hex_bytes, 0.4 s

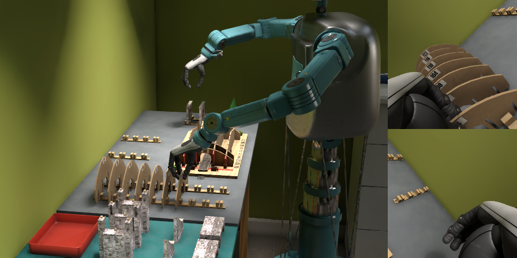R -1 622 2509, 0 100 0, -100 0 -3, 26, tips 15 27 124, 24 67 126, 7 67 126. L -42 747 1791, -7 100 1, 98 7 -17, 1, tips 15 -37 125, 24 -52 126, 7 -54 126. Base. Camera 817, 0 31 95, 100 0 0

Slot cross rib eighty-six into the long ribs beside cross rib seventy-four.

800800800800800800BB38008008008008008008008008008007E96A9800800800FE88157AB7F07F681D7F97FE8247F3800800800
